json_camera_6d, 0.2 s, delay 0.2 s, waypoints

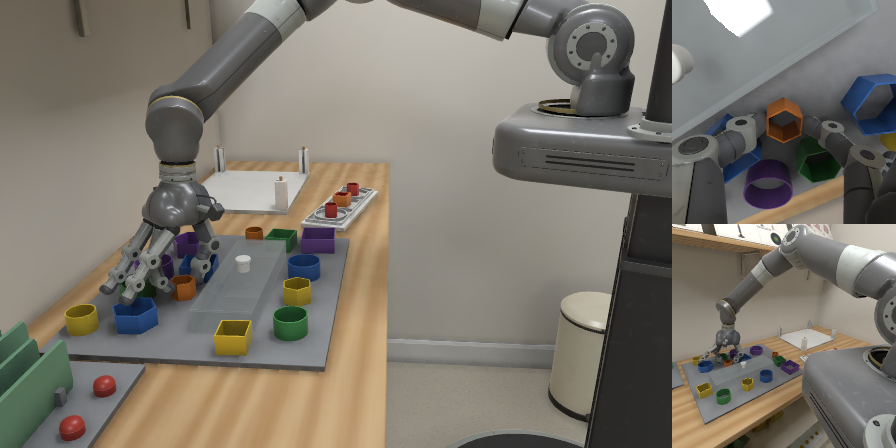R -268 93 984, -4 96 29, -63 20 -75, 35, tips 0 -30 176, 30 124 157, 0 28 178, -30 121 160. Camera 472, -1 -94 -35
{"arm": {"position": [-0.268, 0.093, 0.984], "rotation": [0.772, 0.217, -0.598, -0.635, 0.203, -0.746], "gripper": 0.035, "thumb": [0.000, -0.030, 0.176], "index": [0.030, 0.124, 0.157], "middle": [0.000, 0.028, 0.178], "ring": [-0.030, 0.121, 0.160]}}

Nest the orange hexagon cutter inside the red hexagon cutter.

{"arm": {"position": [-0.266, 0.040, 0.972], "rotation": [0.772, 0.217, -0.598, -0.635, 0.203, -0.746], "gripper": 0.020, "thumb": [0.000, -0.026, 0.176], "index": [0.030, 0.111, 0.168], "middle": [0.000, 0.021, 0.176], "ring": [-0.030, 0.116, 0.164]}}
